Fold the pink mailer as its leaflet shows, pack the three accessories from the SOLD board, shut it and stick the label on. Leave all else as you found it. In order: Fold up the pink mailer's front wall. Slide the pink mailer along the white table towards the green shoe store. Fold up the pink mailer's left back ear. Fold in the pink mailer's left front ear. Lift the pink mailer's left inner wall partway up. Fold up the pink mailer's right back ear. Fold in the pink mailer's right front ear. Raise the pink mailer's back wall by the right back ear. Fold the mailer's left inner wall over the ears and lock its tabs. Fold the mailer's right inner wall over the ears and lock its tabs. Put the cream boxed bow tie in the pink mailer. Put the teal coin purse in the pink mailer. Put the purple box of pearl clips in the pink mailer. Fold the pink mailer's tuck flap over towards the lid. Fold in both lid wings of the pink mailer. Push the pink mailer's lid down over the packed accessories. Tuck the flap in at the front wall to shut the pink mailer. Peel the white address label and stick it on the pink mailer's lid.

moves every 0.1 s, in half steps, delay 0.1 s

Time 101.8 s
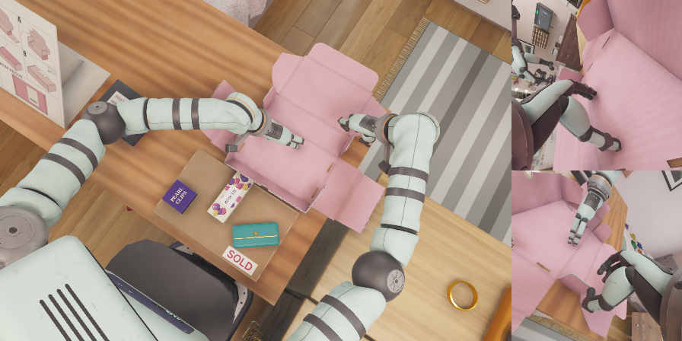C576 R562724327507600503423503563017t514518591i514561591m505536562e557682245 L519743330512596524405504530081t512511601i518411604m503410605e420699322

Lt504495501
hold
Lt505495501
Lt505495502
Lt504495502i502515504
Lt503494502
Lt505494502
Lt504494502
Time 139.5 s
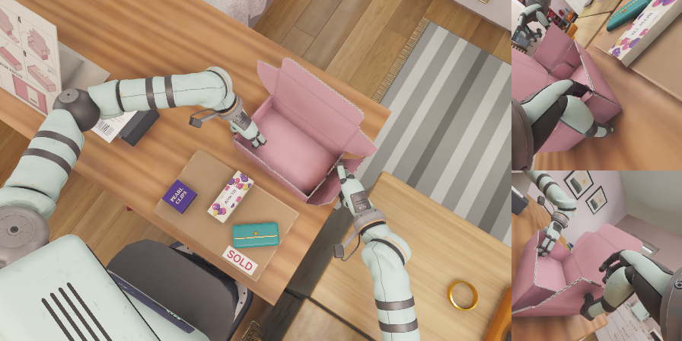C576 R548714297482582555475442578031t513509591i513570592m505536562e569699183 L496742330501600504415498553046t513490604i518432605m503431605e407694327

hold
hold
Rt500500501i500501501
Rt503497506i500505507m499501510
R502498501t501491511i502512512m499508526 Li501487500
Rt500485512i504515511m498532540
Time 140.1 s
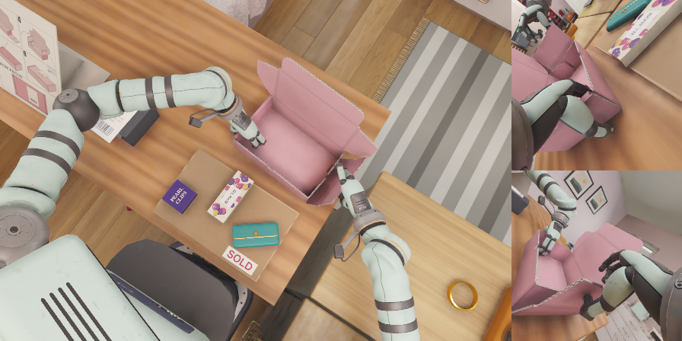C576 R548715297482582555475443578038t514506597i513576599m504537573e569699183 L496742330501600504415498553046t513490604i518432605m503431605e407694327

Rt494485507i504511506m499550533
Rt500490502m499545517 Li501487500
Ri502502500
Rt503497499m500510499
Rt502498499m500504499
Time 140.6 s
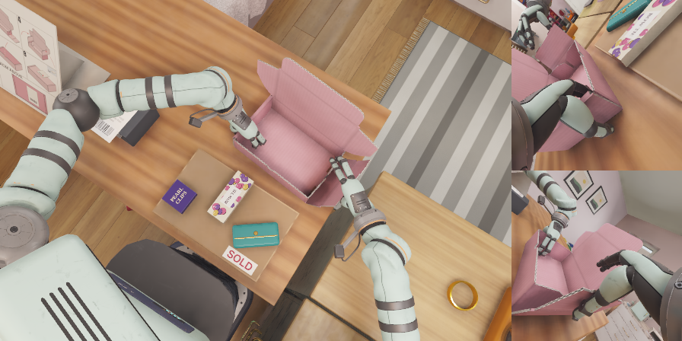C576 R548715297482582555475442578080t512490603i517588605m503587606e569699183 L496742330501600504415499553046t513490604i518432606m503431605e407694327

R490494507498504499500t500499500i500495501m500496500
R475488517498508499500i500495501
R467482525500512500500i500495501m500495500
R464478528502514501500i500497500m500496500
R464478528500516500500t501510503m500500499
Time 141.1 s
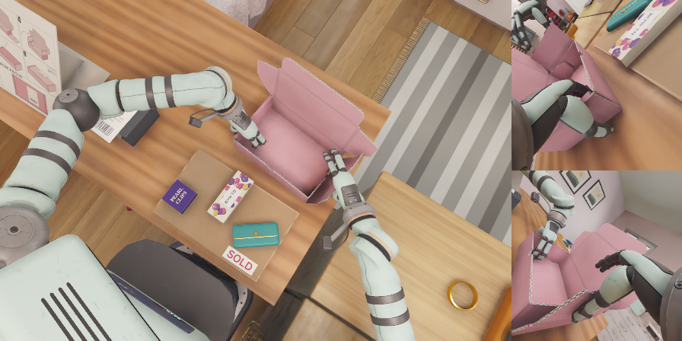C576 R543712301486582555481443580080t512488603i518583606m503584605e569701187 L496742330501600504415499553046t513490604i518432606m503431605e407694327

R465478526500516500500t501521504i500493501m500497500 Li500487499
R469490526498520499500t501517503i500496501m500499500
R477506523494526499500t501509501i500498500
R482520521491530500500t502505500i500499500m500499500
R482526521489532500500t502506500i500498500m500498500
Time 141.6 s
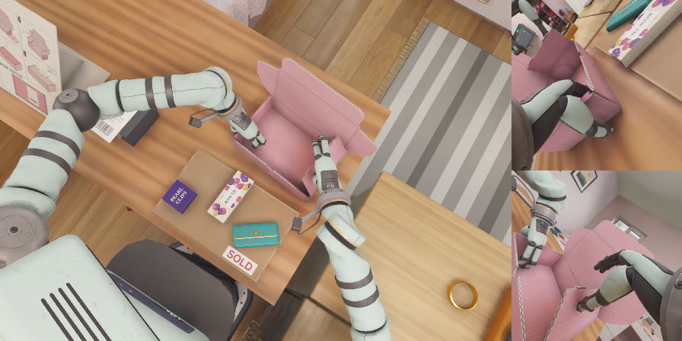C576 R535710308498584554497446584065t510501605i517577606m503582605e562713200 L496742330501600504415498553046t513490604i517432605m503431605e407694327

R493526512487528501500t503508500i500497500m500497500
R510522498481520503500t503495499i500504499m500499500 Li501486499
R523522488479514504500t503492499m500501500
R529524484479512504500t502489499
R527522483482506501500t502492499i500501500m500501500
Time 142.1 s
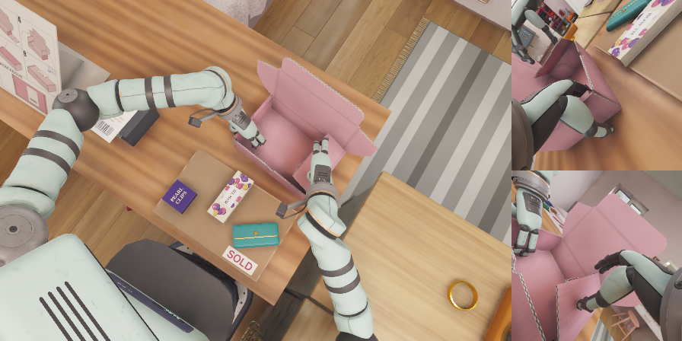C576 R538718307507592538517462591067t512500605i517580605m503580605e557718208 L496742330501600504415499553046t513490604i518431605m503431605e407694327

R521520483488494501500t502494499m500499500 Li501488500
R516518483495482502500t501502500i500498500
R516516483500472500500t500511501i500494501m500497500
R512514481507470499500t500520501i500488501m500495500 Li501488500
R506514481515474500500t501524500i500484501m500492500
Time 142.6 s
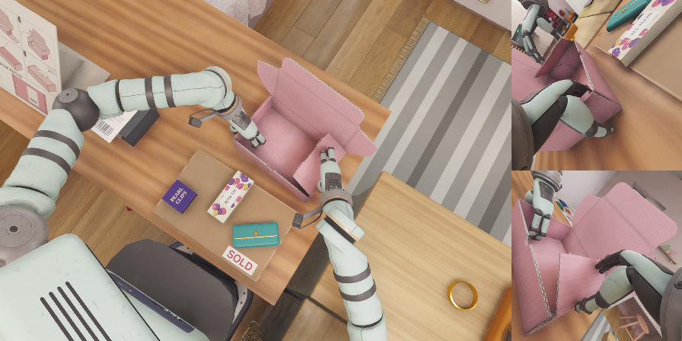C576 R542722303501593536500464593060t513505605i517578606m503578605e561714199 L496742330501600504415499553046t513490604i518431605m503431605e407694327

R501520483521480503500t501518499i500486500m500493500
R496522483527486503500t500490499i501503499m500501500
R493524486521490503500t500484499m500502500 Li500488499
R492522494506494501500t501479499i501508499
R490514498496494500500t500494499i501501499m500498500
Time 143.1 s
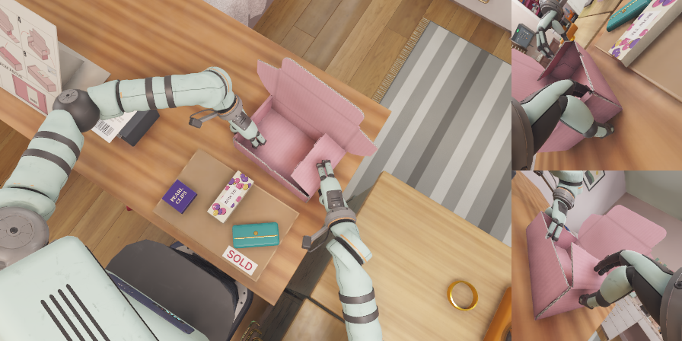C576 R541727299494586551490449585055t513506605i517575605m503575605e559717188 L496742330501600504415498553046t513490604i517432605m503431605e407694327

R489512500489492500500t500502500i502498499 Li501488500
R490512498486488498500t500507500i501494500m500495500 Li501488500
R493512497480484496500t500503501i500497501m500499500
R496508498482488496500t501510500i499493501m501495500
Rt501514500i499490500m501493500
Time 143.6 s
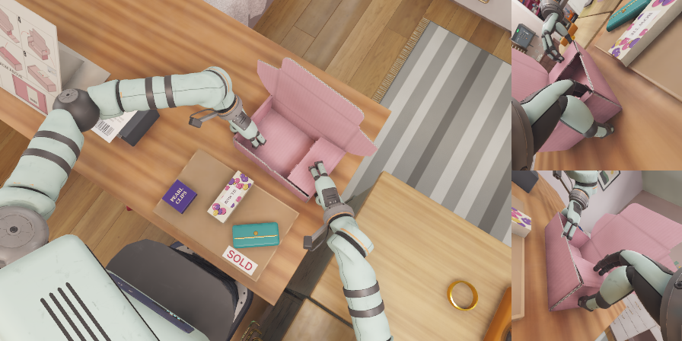C576 R538730299492592539480460590054t513506604i518572605m503575605e563712190 L496742330501600504415498553046t513490604i518431605m503431605e407694327

Rt500507500i500495500m501495500
Rt500497500i500502500m500496500
R500500500i500505500
Rt500496500i500505500m500496500
Ri500502500m500496500
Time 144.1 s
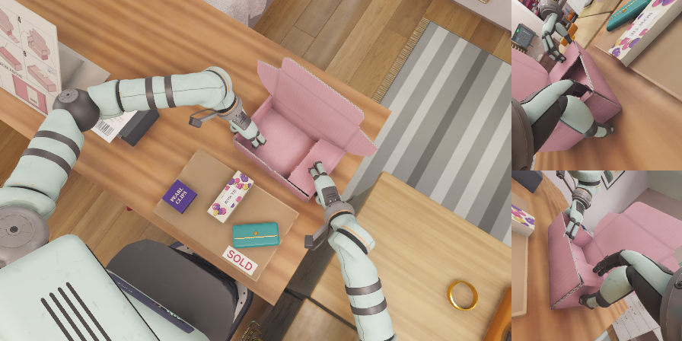C576 R538730298492592537479462590050t512509605i518570605m503572605e564711191 L496742330501600504415498553046t513490604i518431605m503431605e407694327

Rt500499500i500499500
R500504500494492499500t500501500i500499500m500499500
R496510500485480495500t501508500i500496500m500497500
R497514503477476492500i500496500m500498500
R499516506474476491500
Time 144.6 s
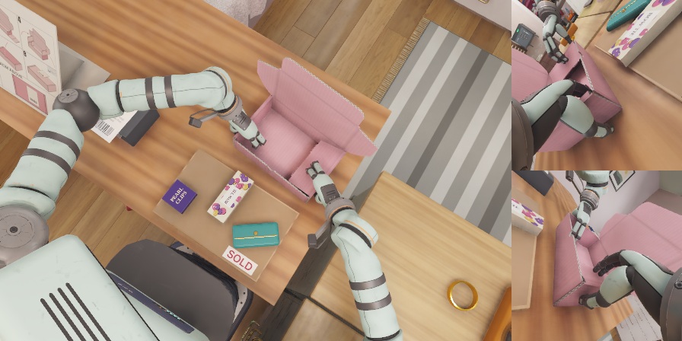C576 R537732298491596527468471590046t513511605i518568605m503572605e567705196 L496742330501600504415498553046t513490604i518431605m503431605e407694327

R500518509475476491500
R503518508478478490500
R504516506482482492500t500506499i500497500m500494500
R507514505485484494500 Li501489500
R507514503488482493500t500506499i500496499
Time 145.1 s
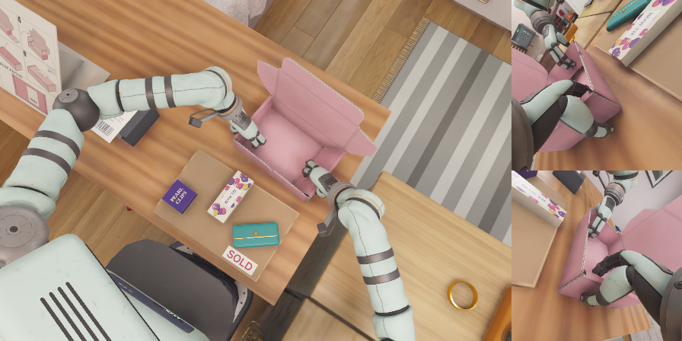C576 R538737300495600507449492585039t513515604i518565605m503569605e569699207 L496742330501600504415498553046t513490604i518431605m503431605e407694327

R507514503490480493500t500507499i500496499m500495499
R507510503492480494500t500506499i500496499m500495499
R508506501497484497500t500507499i500496500m500495500
R509504500502488501500t500507499i500495500m500496500
R509502500505492504500t500508499i500495500m500496500
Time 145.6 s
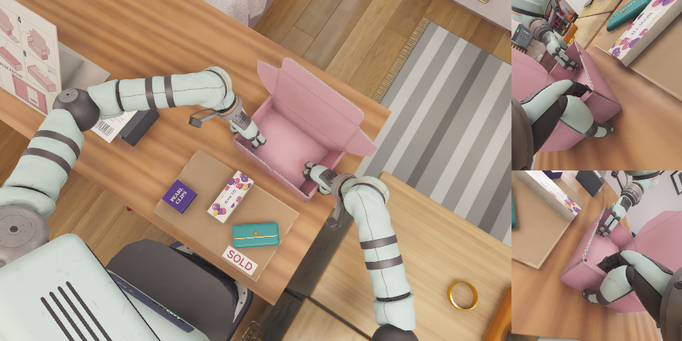C576 R540739300498600502435497576027t513521603i518560605m504563605e568699211 L496742330501600504415499553046t513490604i518431605m503431605e407694327

R508500497508494508500t500508499i500493499m500496500 Li500490500
R509498495512494512500t500509498i499493498m500495499 Li500490501
R509498495515496515500t500510498i499491498m500494499
R507500494518496519500t500510498i499490498m500493499
R507500494520496520500t500511497i500490498
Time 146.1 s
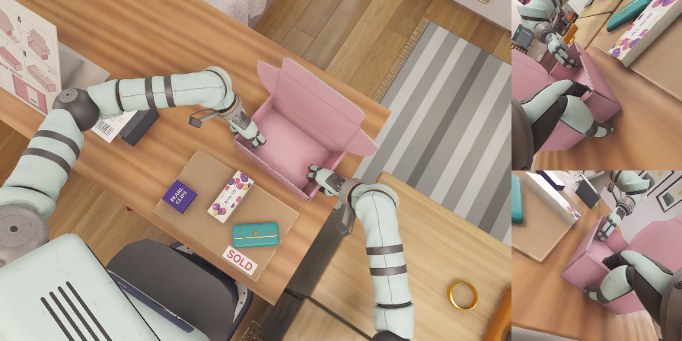C576 R541739299488599512432483572021t514525603i517558605m503560605e568702208 L496742330501600504415499553046t513490604i517431606m503431605e407694327

R509500495520498520500t500512497i500488497m500493498
R509500495516500514500t500513496i500487496m500492497 Li501491499
R504500495508500506500t500514496i500486496m500491497
Ri499485496 Li501493499
Rt500515495i499484495m501490497 Li501494499
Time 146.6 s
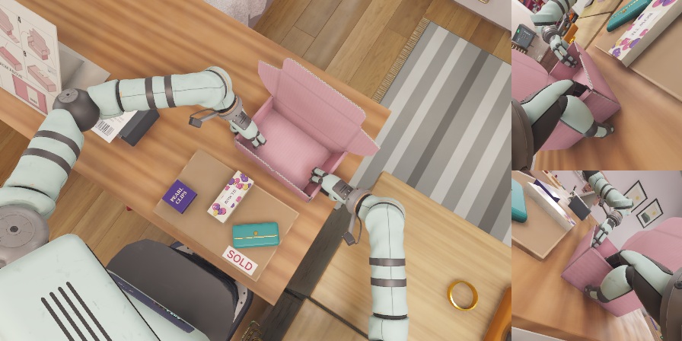C576 R542739299477594524434466567019t513527603i517558605m504560606e565708202 L496742330501600504415499553047t513490604i518429605m503431605e407694327

hold
Rt501517494i500483494m501490496 Li501495500
Li501496500
Rt501518493i499482493m500489495 Li501496501
Li501497501
Rt501520492i499481493m500488496
Li501497500
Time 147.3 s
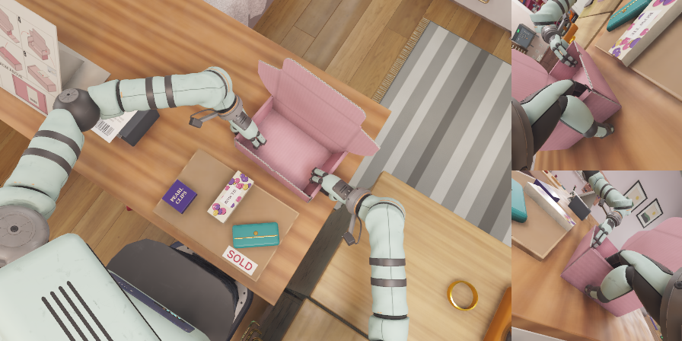C576 R542739299477594524434466567017t513528603i517556605m504559605e565708202 L496742330501600504415499553047t513490604i518429605m503431605e407694327

R500498500t502521491i500481493m500489496 Li501498500
hold
Li501498501
Rt501522491i499482493m500490496
Li501498501
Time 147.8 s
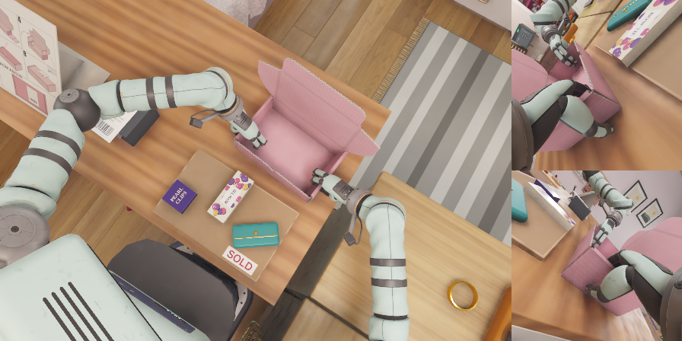C576 R542739299477594524434466567012t513529602i517553604m503556604e565708202 L497742330501600504415499553046t513490604i518430605m503431605e407694327

Li501498501
Rt502523491
R499498502 Li501498501
Li501498501
hold
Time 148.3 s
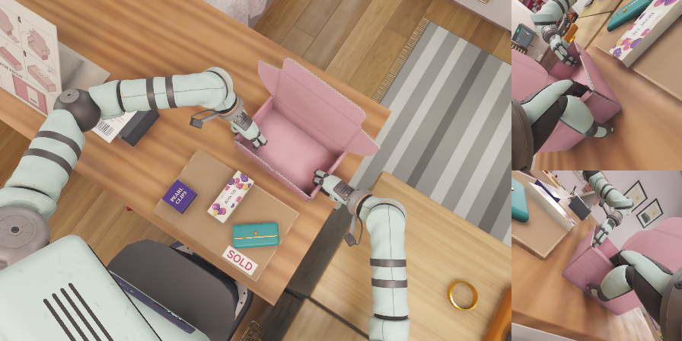C576 R543739298477594524434466567006t513531603i515549603m503552603e565708202 L497742330501600504415499552046t513490604i518431606m503431605e407694327

Rt501522490i502486494m501493498
Li501498500
hold
Rt501523489
hold
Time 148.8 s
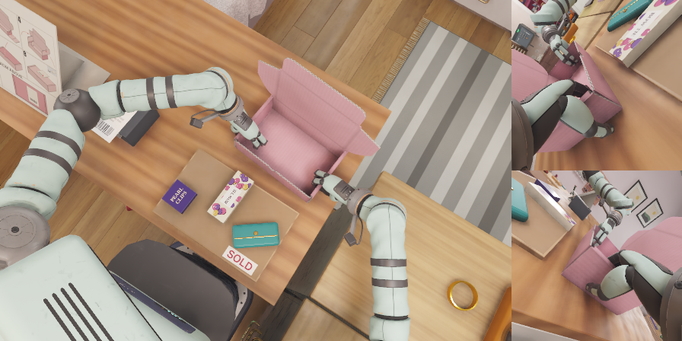C576 R543739299477594524434466567005t514531603i520547603m504550603e565708202 L497742330501600504415499553046t513490604i518431605m503431605e407694327

Rt500521491i497489496
R495504502t499516494i497492498m500496499
R495510502t499513495i498494498m500497499
R497516503t499511496i500495498m500498499
R497520503t499509497i500495498m500498499
R497520503t501509497i500496499m500499500
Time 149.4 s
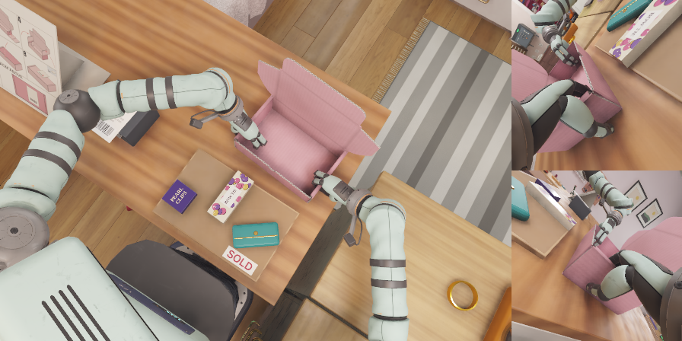C576 R543740298477594525434466567005t513532603i518549604m504551604e565709202 L497742330501600504415498552046t513490604i517431605m503431605e407694327

Rt501508498
Rt501507498i500496499
Ri500496499
Rt501506499
Ri500497499 Li502499500
Rt501505499m500499500 L497512501
R497510503493498495500t500503499i500499500 L497494503
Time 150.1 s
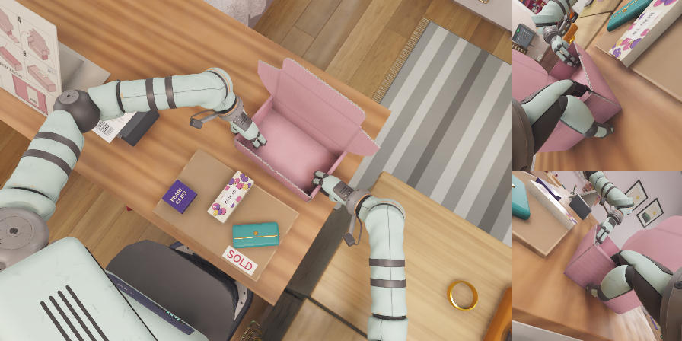C576 R543740299477594524434466567007t513530603i518549604m504551604e565709202 L497742330501600504415498552046t513490604i518431605m503431605e407694327

R497506503484498486500t500501499i500501500m500501500 L498468504503498503500
R494500504482498481500t500499500i500502500m500502500 L498432504500498500500i501501500
R493494501482498481500t500498500i500502500m500502500 L493408501499498497500i499501500
R495488498482500481500t500497500i500503500m500503500 L478404499497494497500
R497488497482500481500t500494500i500506500m500505500 L460412502497490497500i499501500
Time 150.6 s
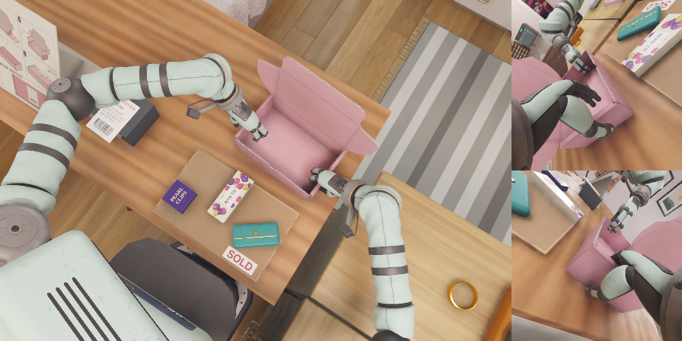C576 R543741299492599508430489570011t513529603i518552604m504554604e568701208 L495724331501600504413499550046t513490604i518431605m503431605e404685330

R496492498488500488500t500487501i500512501m500511500 L434432506496482494500e428458505
R498496499495500496500t500487502i500511501m500510501 L412454512496474494500e401466496
R498496499i500508501 L399464512495470496500
Rt500495501 L397466512495470498500
R498488499t500497500i500502500 L399466512495470496500
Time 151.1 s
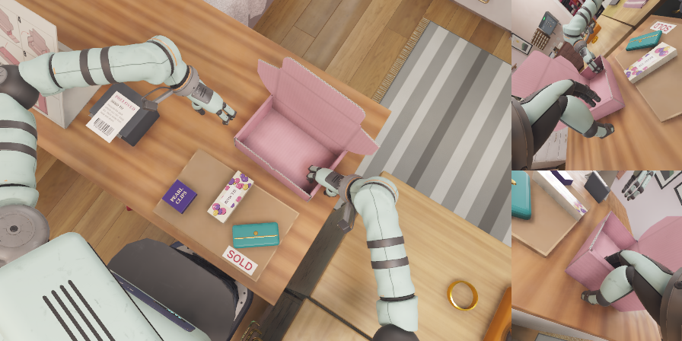C576 R543740299497600502429497570036t512515605i518564605m504564605e568698211 L475712334505600502405504530046t513490604i518431605m503431605e383676330

R499478497m500501500 L401468511495470496500
R499456497 L406468509495472498500
R501434498 L417472510496476498500
R499422497 L442480507498484499500
R495424498501500498500t500498500i500502500m500502500 L469488502498490499500
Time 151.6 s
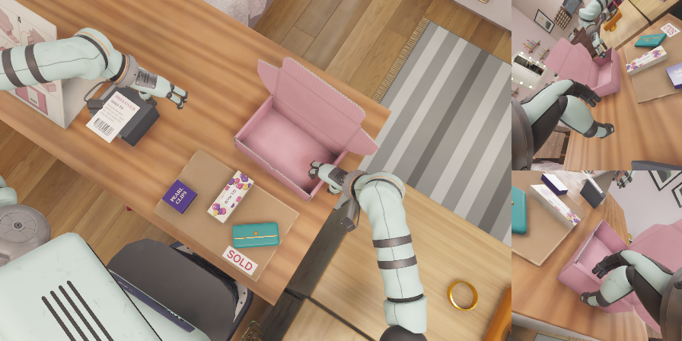C576 R542726299497600502429497570039t512513604i518565605m504566605e571691211 L449703337509600501400509504046t513490604i518431605m503431605e354663316

R473448497505498498500t500492500i500508500m500507500 L487494501
R450476494508496497500t500487500i500513500m500513500
R457490494508496497500t500488500i500512500m500512500
R474494495505498498500
R487496494
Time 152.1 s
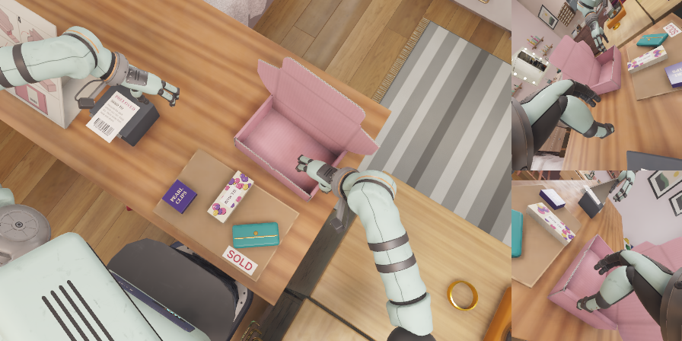C576 R534719298500600507427495569063t512502605i518578605m503578605e572688212 L447703337509600500400509502046t513490604i518431605m503431605e352661315

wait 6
R499496497
hold
hold
R499498497
B492503507
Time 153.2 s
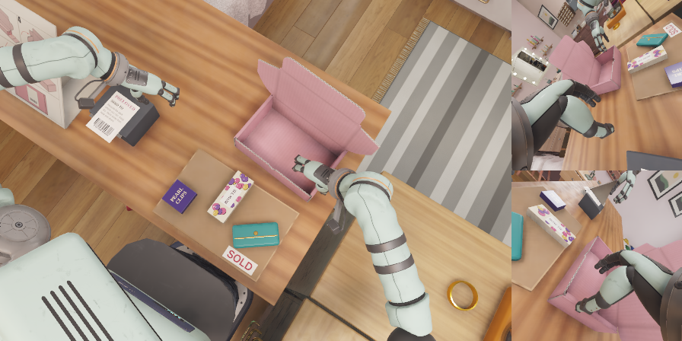C576 R533719298500600508427495569067t512499604i518579605m503579605e572688211 L447703337509600500400509502046t513490604i518431605m503431605e352661315

B478507518
B468511526
B467512527
B474509521
B488504509
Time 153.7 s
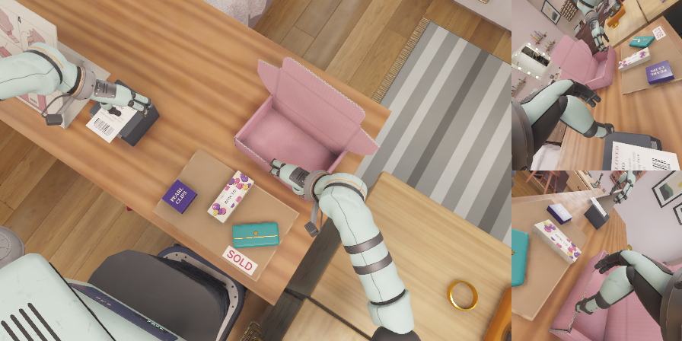C576 R514718294500600508422495563067t512499604i518579605m503579605e560688212 L426702327509600501401509495046t513490604i518431605m503431605e332661297

hold
hold
hold
hold
hold
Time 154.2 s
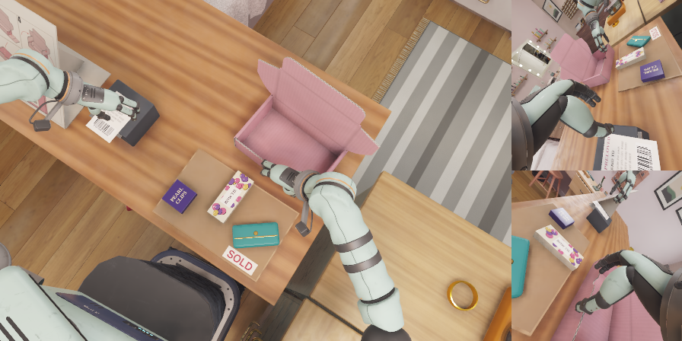C576 R516720296499600507422495563067t512499604i518579605m503579605e560688212 L427703329508600500401508494046t513490604i518431605m503431605e333662297

hold
hold
hold
hold
R457498488508498497500
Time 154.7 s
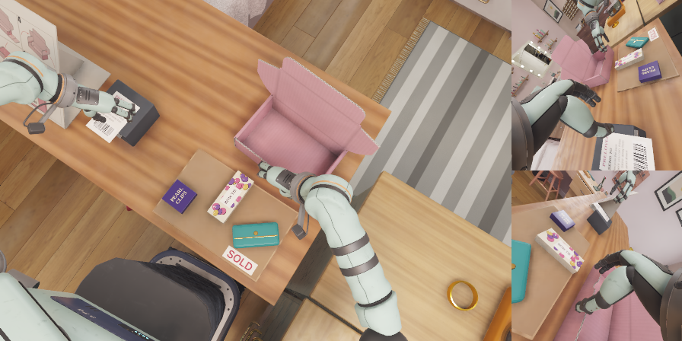C576 R514719295500600508422495562067t512499604i518579605m503579605e560688212 L425703327509600501401509494046t513490604i518431605m503431605e332662297

R412498477517494492500
R398500475519492491500
R403504477517494492500
R427524483513496495500
R454542491508496497500
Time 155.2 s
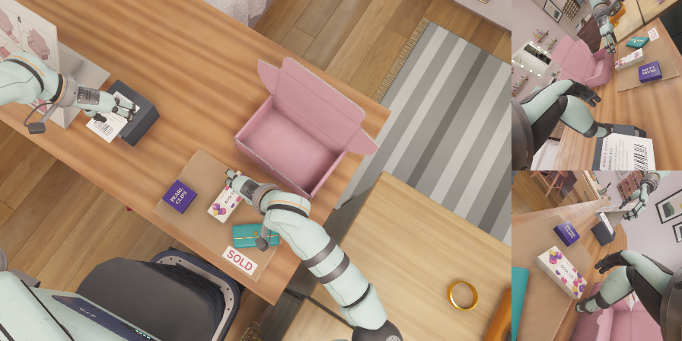C576 R494720291506598520419493558067t512499604i518579605m503579605e557692216 L425703327509600501401509494046t513490604i518431605m503431605e332661297

R475536493504496500500
R487518494
R493506495
hold
hold
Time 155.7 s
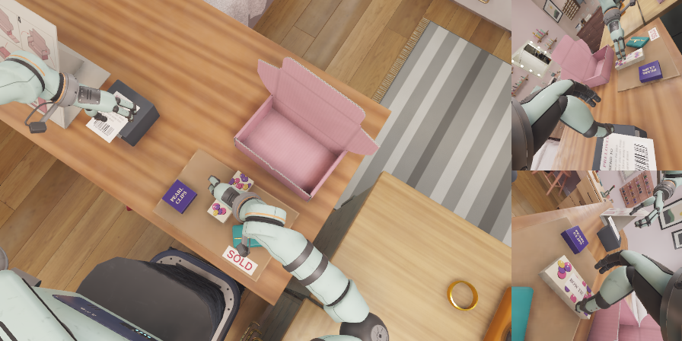C576 R487727290506597524418491556067t512499604i518579605m503579605e554700216 L425703327509600501401509494046t513490604i518431605m503431605e332661297

hold
R503520499501502498500
R504540502501504498500e486534487
R502540501
R501532498
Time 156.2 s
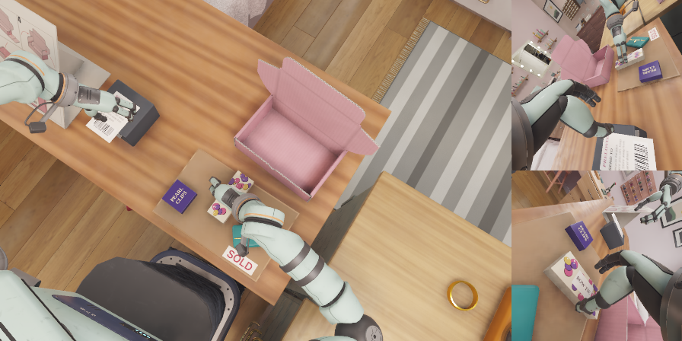C576 R487734291507597524418492557067t512499604i518579605m503579605e552705214 L425703327509600501401509494046t513490604i518431605m503431605e332661297

R501526498
R501520498
R501510498
R499502497
hold
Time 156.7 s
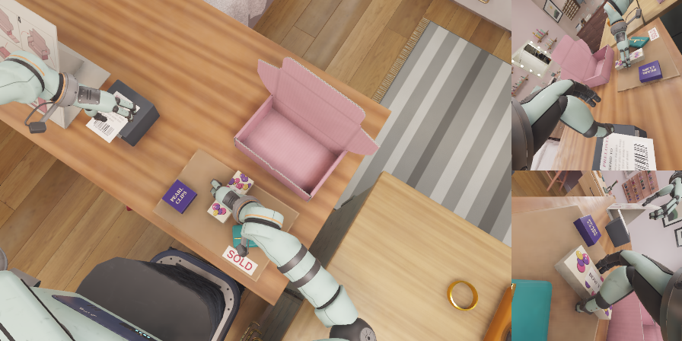C576 R487739291507597524418492557067t512499604i518579605m503579605e550708213 L425703327509600501401509494046t513490604i518431605m503431605e332661297

hold
Rt500503500i500497500m500497500
Rt500505500i500495500m500495500
Rt500505500i500495500
Rt500505500i500495500m500495500
Rt500505500i500495500m500495500
Rt500505500i500495500m500495500
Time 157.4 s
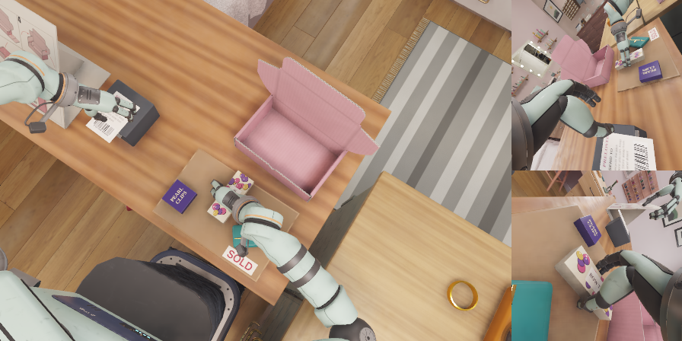C576 R487739291507597524418492557056t512505604i518573605m504574605e550708213 L425703327509600501401509494046t513490604i518431605m503431605e332661297

Rt500505500i500495500m500495500
Rt500505500i500495500m500495500
Rt500505500i500495500m500495500
Rt500502500i500499500m500499500
Rt501506500i500498500
hold
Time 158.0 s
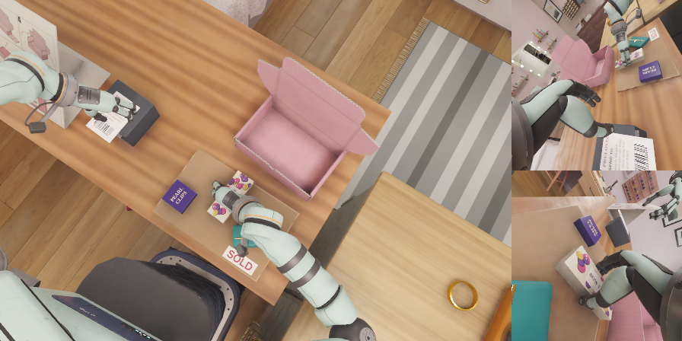C576 R487739291507597524418492557046t512509604i518567605m504568606e550708213 L425703327509600501401509494046t513490604i518431605m503431605e332661297

Rt500507500i500497500m500498500
Ri499496500
Rm500497499
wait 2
R501464498
R503430499
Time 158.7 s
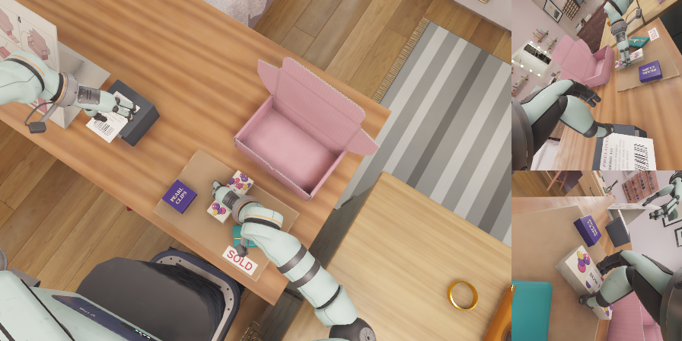C576 R487736291507597524418492557045t512510605i517568606m504568605e551706214 L425703327509600501401509494046t513490604i518431605m503431605e332661297

R504418500
R512420503
R538440517499502502500
R564462528
R579482535502502501500e512486488
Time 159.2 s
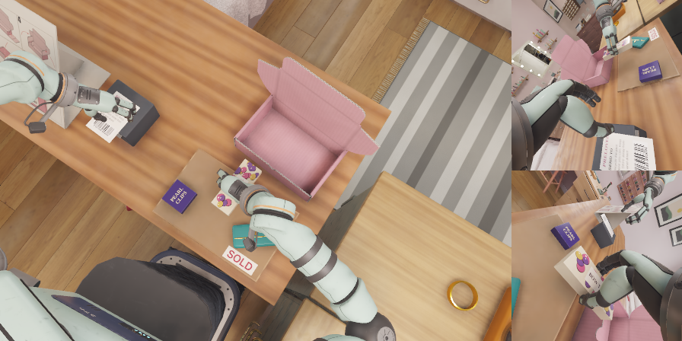C576 R493720294507597524419491558045t512510605i517568606m503568605e556695217 L425703327509600501401509494046t513490604i518431605m503431605e332661297

R585494540e507496490
R587500540500502500500e504496495
R586500538501504498500
R586500538
R583498539501502498500
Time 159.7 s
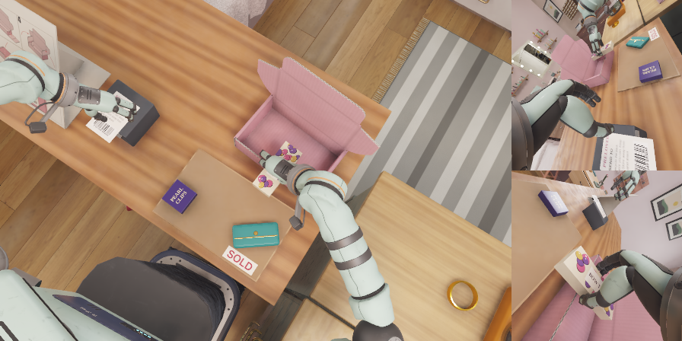C576 R517719305507597524420491560045t512510605i517568606m503568605e558692215 L425703327509600501401509494046t513490604i518431605m503431605e332661297

R576500536
R567500532500504500500
R546498520
R525498509
R508498501
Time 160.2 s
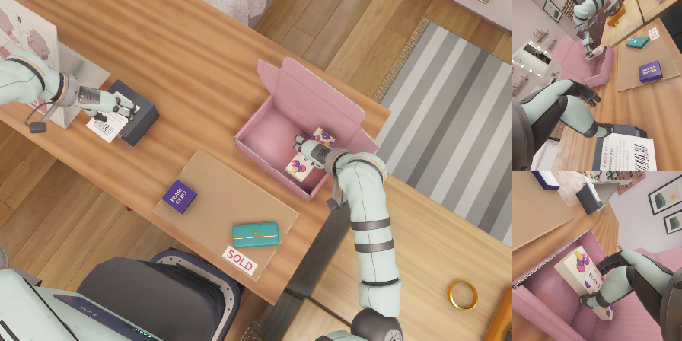C576 R535720313507597524421491561045t512510605i517568606m503568605e557690219 L425703327509600501401509494046t513490604i518431605m503431605e332661297

R501496498501500498500
hold
hold
R498524499
R498548499
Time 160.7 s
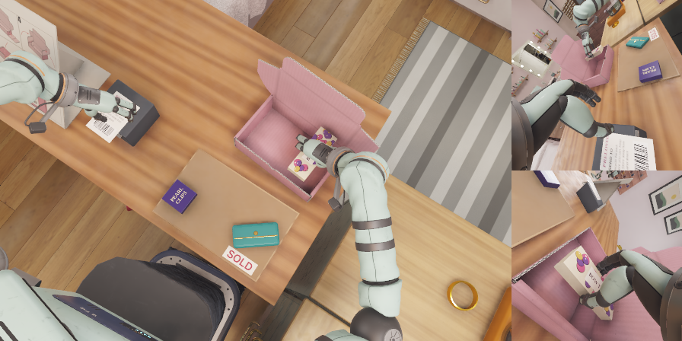C576 R535722314508597524421491561045t512510605i517568606m503568605e556691219 L425703327509600501401509494046t513490604i518431605m503431605e332661297

R499556497
R499556497
R499550497
R499544497
R499532497
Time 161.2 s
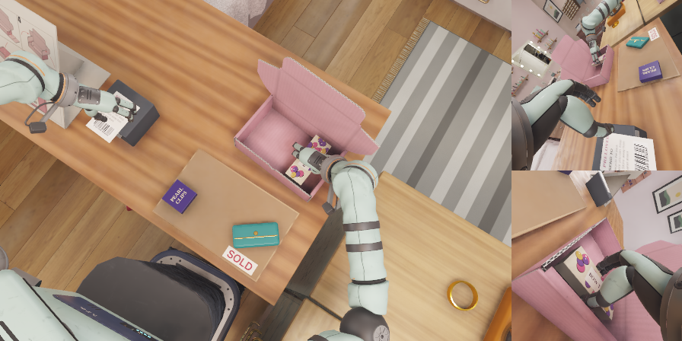C576 R535736314508597524421491561045t512510605i517568606m503568605e554698218 L425703327509600501401509494046t513490604i518431605m503431605e332661297

R499518497
R499506497
hold
hold
hold
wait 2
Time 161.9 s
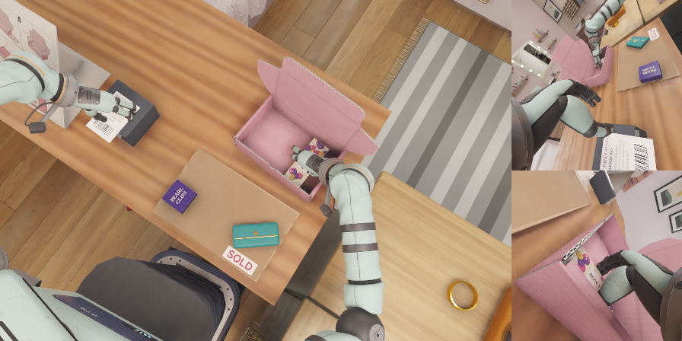C576 R535740314508597524421491561045t512510605i517568606m503568605e552701218 L425703327509600501401509494046t513490604i518431605m503431605e332661297

hold
Rt499506499i501496499m500498500
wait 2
Rt500503500i500498500m500499500
Rt501500501i499500501m500499500
Rt501499501i499501501m500501500
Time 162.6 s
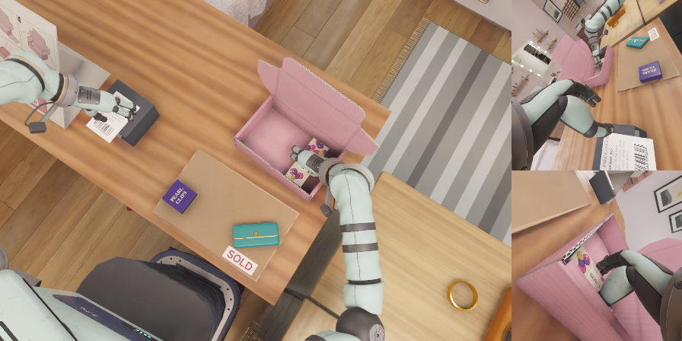C576 R535740314508597524421491561046t512509605i518568605m503568605e552701218 L425703327509600501401509494046t513490604i518431605m503431605e332661297

Rt501499500i499502500m500502500
Rt500498500i500503500m500503500
Rt500497500i500503500m500503500
Rt500498500i500503500
hold
Rm500501500
hold
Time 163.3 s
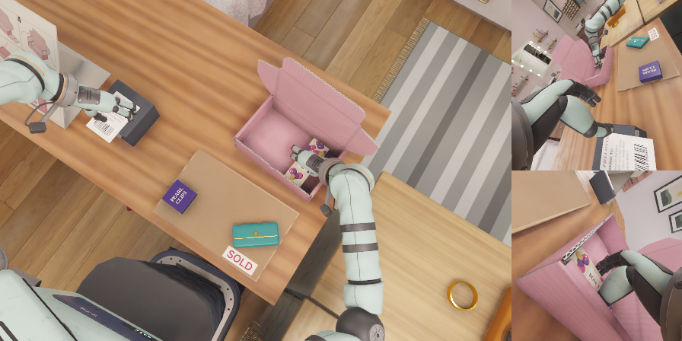C576 R535740314508597524421491561054t512506605i517572606m503572605e552701218 L425703327509600501401509494046t513490604i518431605m503431605e332661297

hold
Re492512503
R498496499e481528505
Re473538506
Re469538506
hold
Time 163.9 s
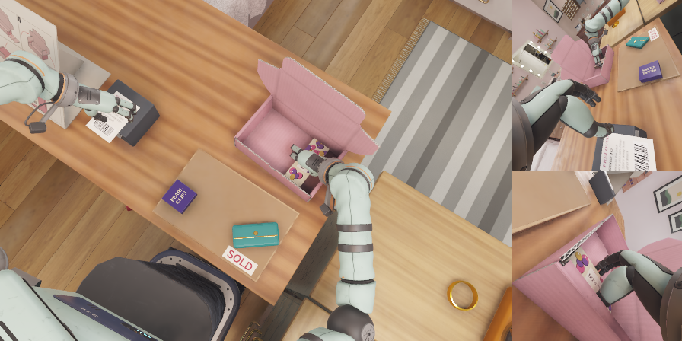C576 R535740314508597524421491561054t512506605i517572606m503573605e549706219 L425703327509600501401509494046t513490604i518431605m503431605e332661297

R502498496e490510502
hold
hold
hold
R499476497
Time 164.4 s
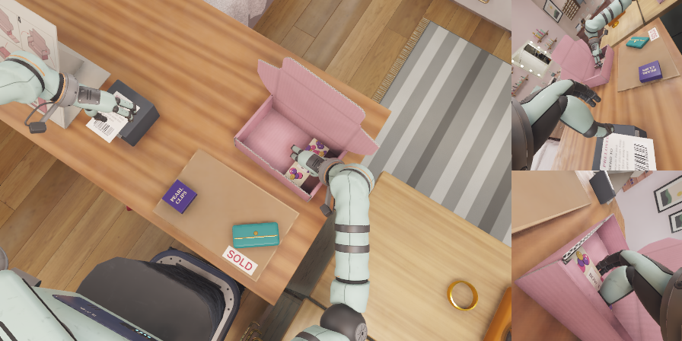C576 R535740314508597524421491561054t512506605i517572606m503573605e546709219 L425703327509600501401509494046t513490604i518431605m503431605e332661297

R499450497
R499422497
R496406494500502500500t501496500i500504500m500504500
R484420476498510505500t501490500i500510500m500510500
R471444457494520513500
